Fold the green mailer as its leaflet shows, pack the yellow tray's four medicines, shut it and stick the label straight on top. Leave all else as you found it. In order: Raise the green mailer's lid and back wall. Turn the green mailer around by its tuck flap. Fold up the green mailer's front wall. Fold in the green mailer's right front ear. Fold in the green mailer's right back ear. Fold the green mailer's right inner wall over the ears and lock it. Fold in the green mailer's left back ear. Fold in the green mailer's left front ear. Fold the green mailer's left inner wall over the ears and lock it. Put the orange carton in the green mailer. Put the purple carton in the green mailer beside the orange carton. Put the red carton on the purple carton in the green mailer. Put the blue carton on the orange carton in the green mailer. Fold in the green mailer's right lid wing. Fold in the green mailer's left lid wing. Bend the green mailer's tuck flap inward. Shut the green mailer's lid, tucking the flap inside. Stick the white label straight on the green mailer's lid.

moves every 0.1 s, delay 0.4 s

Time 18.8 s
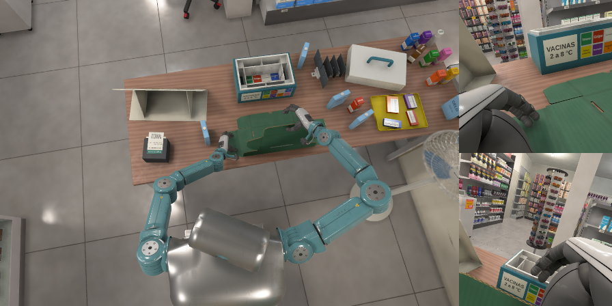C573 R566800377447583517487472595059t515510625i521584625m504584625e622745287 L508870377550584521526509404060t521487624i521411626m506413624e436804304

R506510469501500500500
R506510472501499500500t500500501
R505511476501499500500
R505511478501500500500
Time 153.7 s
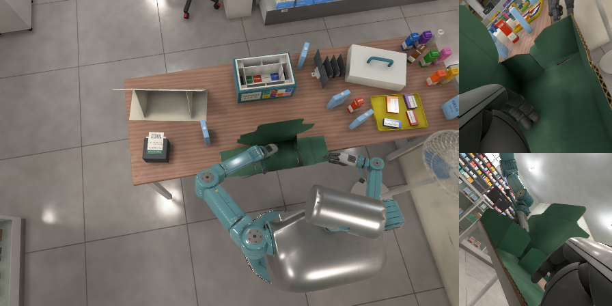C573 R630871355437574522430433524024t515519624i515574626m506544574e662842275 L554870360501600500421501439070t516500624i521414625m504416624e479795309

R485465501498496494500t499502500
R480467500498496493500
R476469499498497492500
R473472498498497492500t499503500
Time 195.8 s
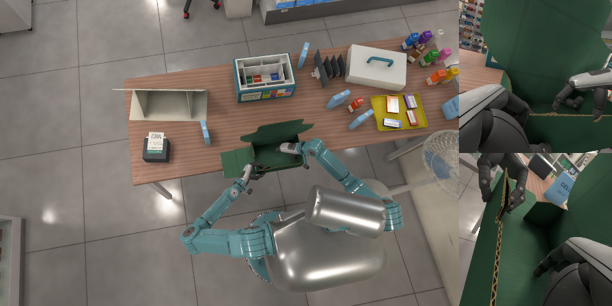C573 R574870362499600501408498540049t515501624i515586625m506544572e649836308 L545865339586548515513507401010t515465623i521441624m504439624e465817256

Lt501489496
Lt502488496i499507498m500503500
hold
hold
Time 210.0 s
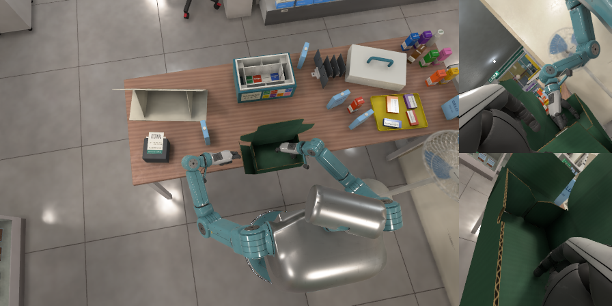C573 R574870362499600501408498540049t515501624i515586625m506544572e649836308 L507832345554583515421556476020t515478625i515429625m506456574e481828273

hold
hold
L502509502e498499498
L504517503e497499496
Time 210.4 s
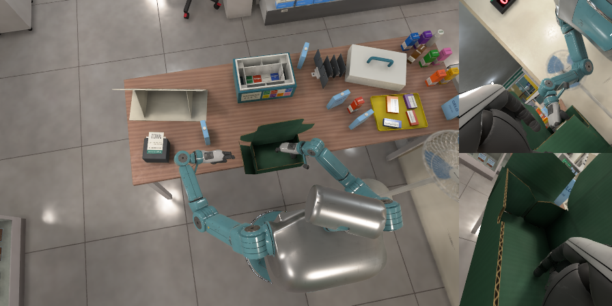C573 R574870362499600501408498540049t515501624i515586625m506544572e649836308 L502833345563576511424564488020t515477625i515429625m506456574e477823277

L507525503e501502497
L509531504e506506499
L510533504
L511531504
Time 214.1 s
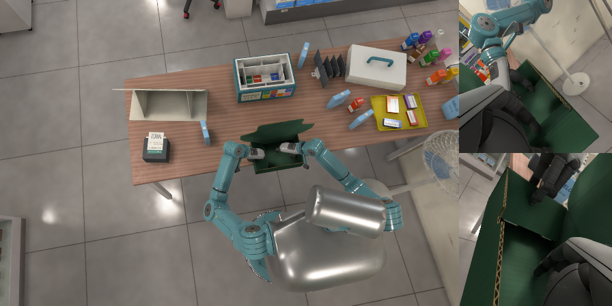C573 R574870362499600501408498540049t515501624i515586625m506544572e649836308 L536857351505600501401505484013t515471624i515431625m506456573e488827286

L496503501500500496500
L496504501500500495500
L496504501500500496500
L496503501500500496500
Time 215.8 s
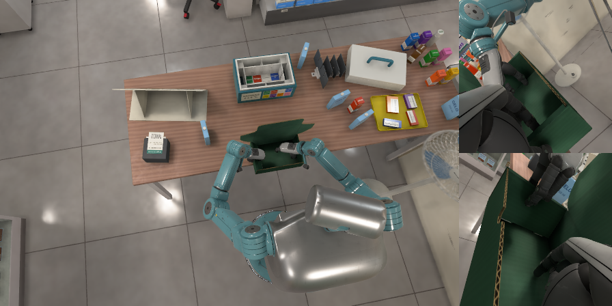C573 R574870362499600501408498540049t515501624i515586625m506544572e649836308 L535859351497600500401497484008t515468623i516434624m507456570e488826287

Lt499506502i499498502m500500503
Li499497502
Lt500504501m499500505
Lm499500505
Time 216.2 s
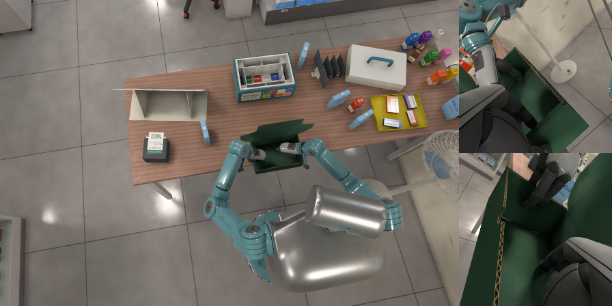C573 R574870362499600501408498540049t515501624i515586625m506544572e649836308 L535860351492600500402492484008t515468623i516435624m507456569e488826288

Lm499499506
Lt500495500i500503500m500499506
L498506502i500503499m500499504
Lt500495500
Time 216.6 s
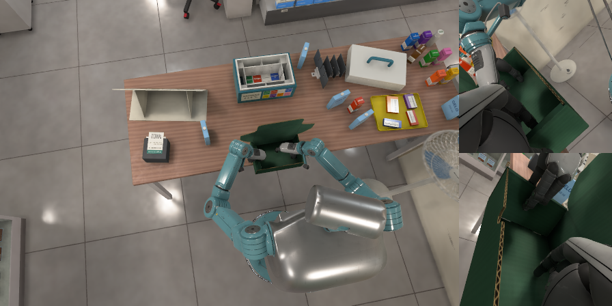C573 R574870362499600501408498540049t515501624i515586625m506544572e649836308 L535860351492600499402492484014t515473625i515431626m507457570e488826288

Lt500495500
Lt500495500i500501500
Lt500492497i501509498m500500502
Lt502478491i504524492m500500499
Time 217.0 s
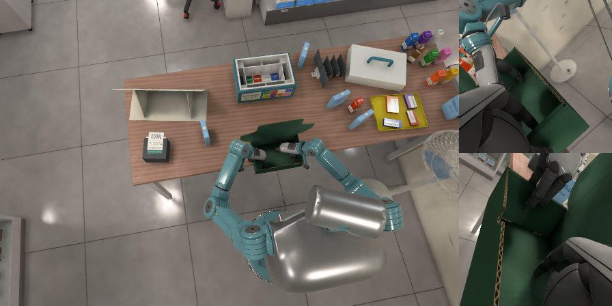C573 R574870362499600501408498540049t515501624i515586625m506544572e649836308 L535860351492600500402492484011t515470625i515431626m506457572e489826288

Lt504466483i506536484m500500497
L497505501t505464481i506534483m500500497
Lt505463481m500500497
Lm500500497
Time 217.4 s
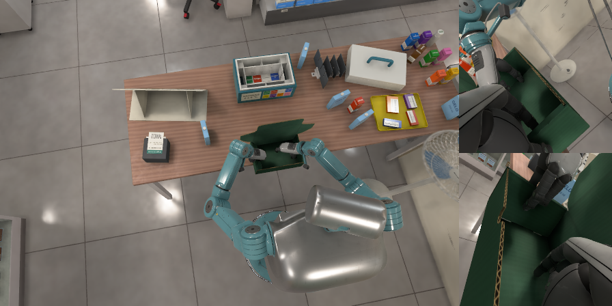C573 R574870362499600501408498540049t515501624i515586625m506544572e649836308 L536860351492600500402492484007t515467625i515432625m506457572e489826288

Lm500500497
Lt505465481m500500497
hold
Lt505465481i505526487m500500498
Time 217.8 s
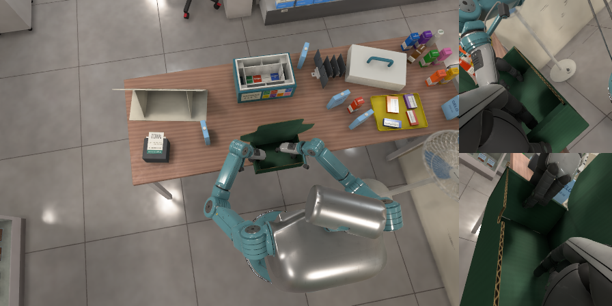C573 R574870362499600501408498540049t515501624i515586625m506544572e649836308 L535860351491600500402491484003t516465624i516437624m506456568e489826288

L498503500500500497500i504522488
L498503500500500494500
L497502501500500491500t505467482i505523488
L497502501501500489500
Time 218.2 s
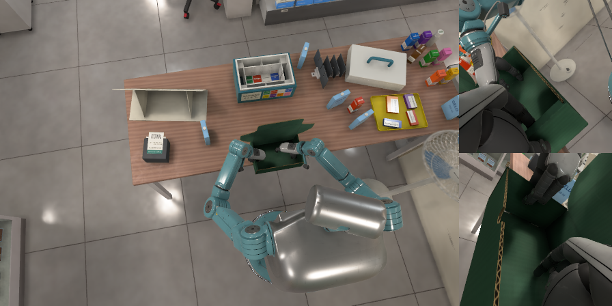C573 R574870362499600501408498540049t515501624i515586625m506544572e649836308 L535861351491600499402491484000t516463623i517445622m506454564e488826288

L497502500501500488500
L497502500501500487500
L496502501501500487500
L496501501501500487500
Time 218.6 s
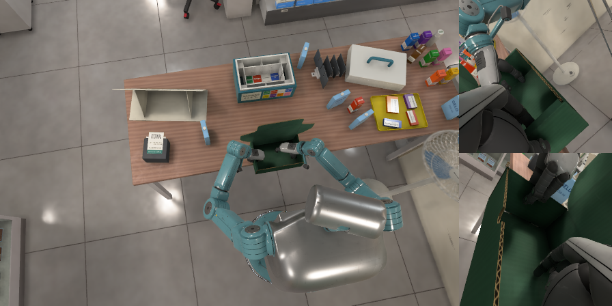C573 R574870362499600501408498540049t515501624i515586625m506544572e649836308 L535861351497600500401497484000t516462623i516444623m506454562e488827286

L496501500501500487500
L496501500501499487500
L496501501501499487500
L496501501501500487500i505525486
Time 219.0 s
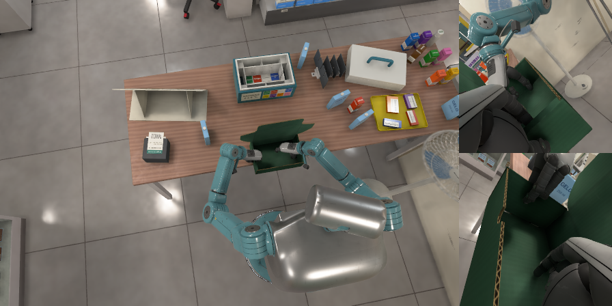C573 R574870362499600501408498540049t515501624i515586625m506544572e649836308 L534860351513599503402513484000t516462623i516444623m506453562e487828283

L496500501502500487500
L496500501501500488500
L497499501501499489500
L497499501501499491500
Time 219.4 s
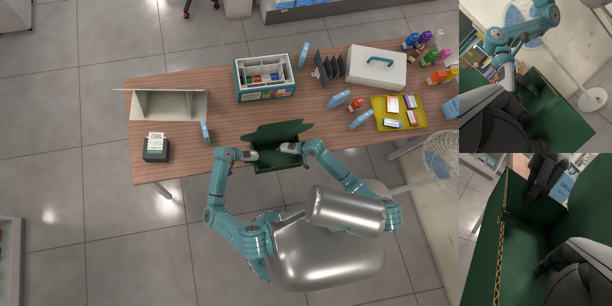C573 R574870362499600501408498540049t515501624i515586625m506544572e649836308 L534860351528596505405529485000t516461622i516443624m506453563e487830279

Li505527485
hold
Lt505470484
hold
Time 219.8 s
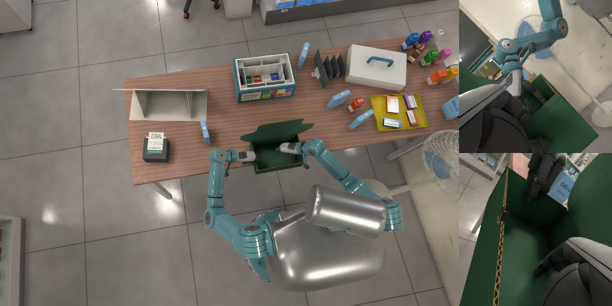C573 R574870362499600501408498540049t515501624i515586625m506544572e649836308 L534860351542591508411543486000t516460622i517442624m506453564e488831278

L498498501499500498500
L499498501499500501500
L500498501498500505500
L501499502498500509500
L502499502497500512500
L503500502497500514500
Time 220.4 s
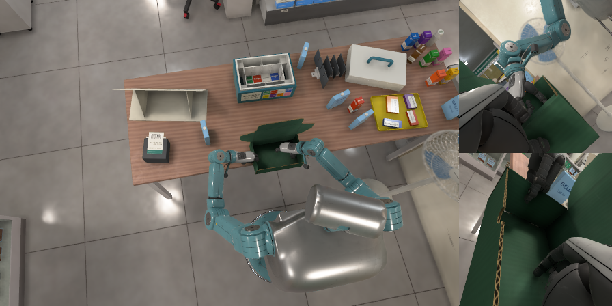C573 R574870362499600501408498540049t515501624i515586626m506544572e649836308 L534860351544590508412545486000t516460622i516442624m506454564e488831277

L503500502496500515500
L503501502496500515500
L503501502497500515500t506467483i507531483
L503502502497500513500
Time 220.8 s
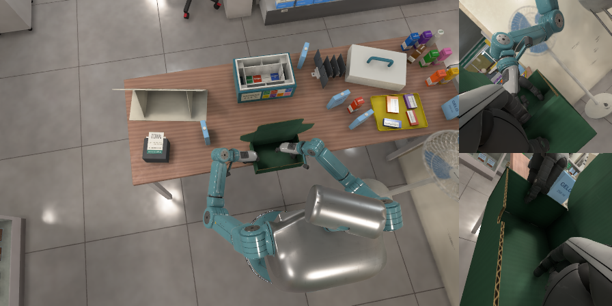C573 R574870362499600501408498540049t515501624i515586625m506544572e649836308 L534860351531595506406531485000t516460622i516442624m506454562e487830279

L503502502497500509500
L502502502498500504500
hold
L501502501
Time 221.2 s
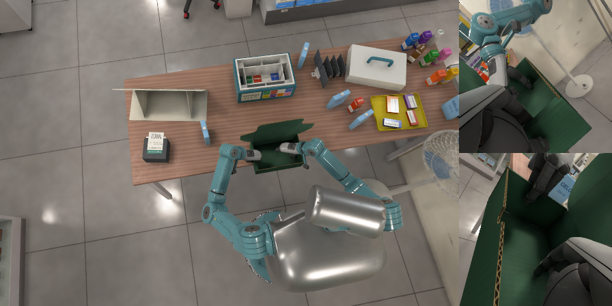C573 R574870362499600501408498540049t515501624i515586625m506544572e649836308 L534860351509600502402509484000t516460622i516442624m506455560e486827283

hold
Lt506469484i506528486
L501503501t505473487i504523489
L501504501t505476489i504520491
L501505501t504479491i503518492
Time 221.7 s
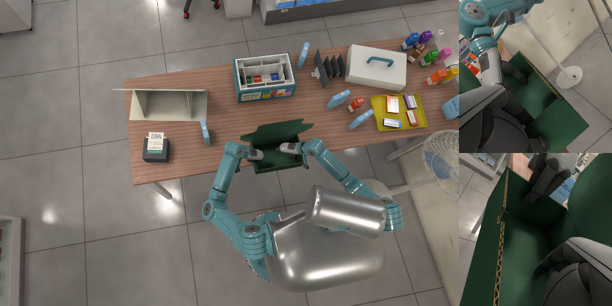C573 R574870362499600501408498540049t515501624i515586625m506544572e649836308 L534860351500600500401500483000t516460623i517442624m506455562e487826286

L501506501t504480492i502517493
L501508501t504482493i503515494
L501509501t504482493i502514495
L501510501t504483493i502513495
hold
L501511501t501483494
hold
L500512501t501483494
L500514501
L500515501
L500516501t501483494
L500517501
L500518501
L500519501
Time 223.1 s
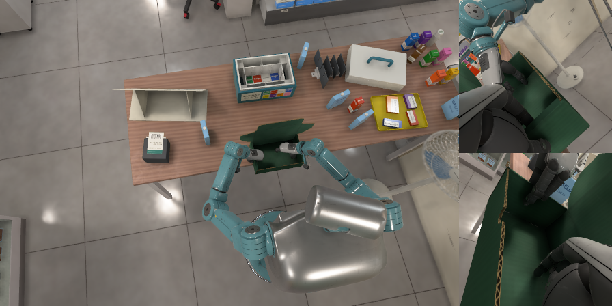C573 R574870362499600501408498540049t515502624i515587625m506544572e649836308 L534861351500600501401500483000t516462624i516443624m506455561e487827285

R500502503499500500500 L499502503499500500500
hold
Rm500500501 L500503503
hold
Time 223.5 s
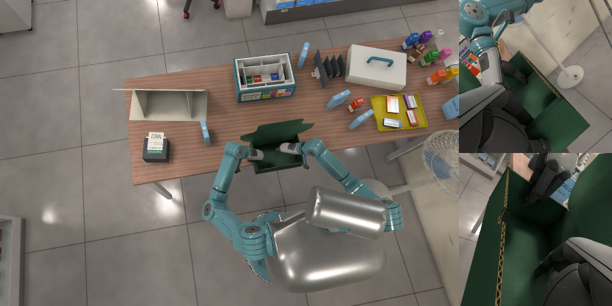C573 R574870362499600501408499540048t514502624i515587625m506544572e649836308 L534861351500600502401501483000t516462624i516443624m506455560e487827285

hold
R499504500 L500504500
R500505500 L500506499t503475489i504522490m500500501
R500506500 L500507499t505466482i506530483
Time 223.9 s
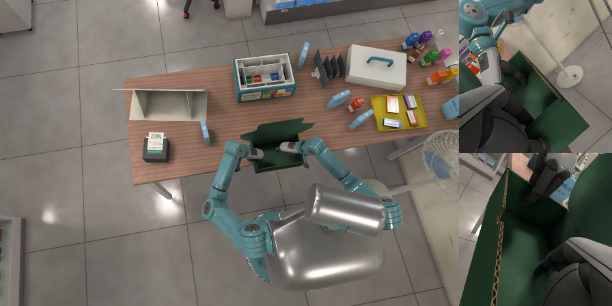C573 R574870363499600500408499540047t515504624i515587626m506544573e649836308 L534860352500600501401500483000t515461624i516442624m506455562e487827286

R500508500500500500500 L500509498t505466481i506531482
R500510500 L501511497t505465481i506532482
R501512499 L501513497i506531482
R501513499 L500514497
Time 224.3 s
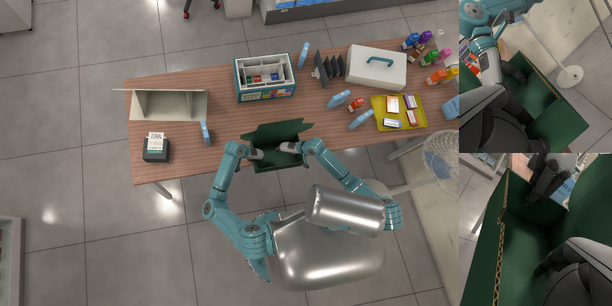C573 R574870363499600501408499540047t515503624i515587626m506544573e649836308 L534860352500600501401500483000t515461624i516443624m506455562e487826286

R501514499 L500515496t505465480m500500501
hold
L500516497
L500517497497501500500
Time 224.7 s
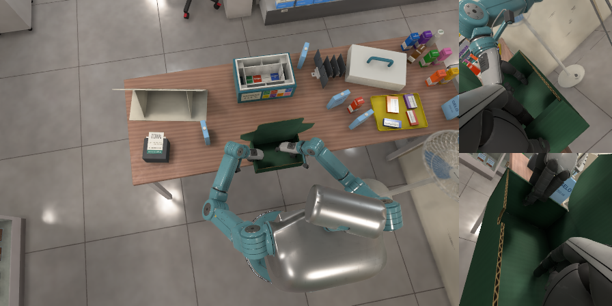C573 R574870363499600501408498540048t515502624i515586626m506544573e649836308 L534861352500600502401500483000t515461624i516443624m506455562e487826285

L500518497
L500519497
L500520496
L500521496
